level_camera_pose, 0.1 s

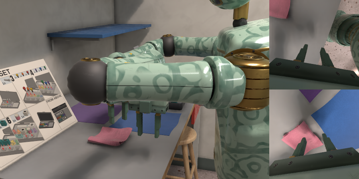R -67 410 1045, -1 100 0, 73 1 68, 52. L 39 368 820, -1 100 0, 95 0 -32, 42. Base. Camera 469, 0 27 96, 100 1 0
R483603511499600500573501568052 L510592455499600500595500468042 B500500500

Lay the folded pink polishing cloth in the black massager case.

R483602508498600500583502556055 L510592455499600500595500469042
